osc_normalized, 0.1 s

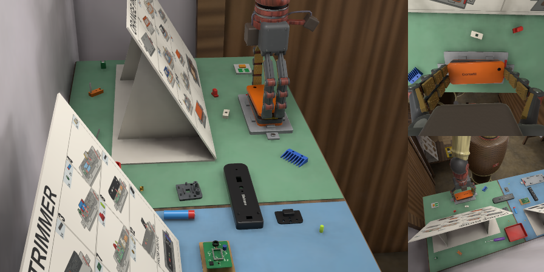R 358 -391 839, -1 0 -100, -17 -99 0, 121. Base. Camera 839 571 1418, -29 -80 -53, -94 33 2

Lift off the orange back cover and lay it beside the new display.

[-0.001, 0.000, 0.033, -0.002, -0.001, -0.031, -0.70, 0.000, 0.000, 0.000]
